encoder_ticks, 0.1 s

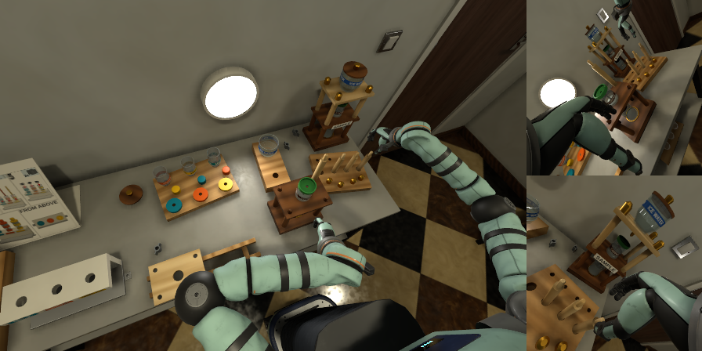R joints 56 54 -35 77 70 -85 64, 635 -354 233, 0 0 -100, 97 -24 0, 47, tips 13 10 104, 20 70 106, 6 70 105. L joints 83 46 -71 135 84 -105 119, 376 30 273, 0 0 -100, -94 34 0, 77, tips 13 6 105, 20 -84 105, 5 -85 105. Torso joints 287. Base. Camera 279 295 965, 44 -24 -87, -36 -93 7
2683,2663,1653,2922,2849,1078,2779,47,13,10,104,20,70,106,6,70,105,2993,2575,1245,3580,3007,849,3404,77,13,6,105,20,-84,105,5,-85,105,287,0,0,2048

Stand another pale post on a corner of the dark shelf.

2681,2666,1654,2924,2850,1079,2778,48,13,9,104,20,70,105,6,70,105,2995,2572,1244,3580,3008,846,3408,77,13,5,105,20,-84,105,5,-85,105,287,-2,-4,2056
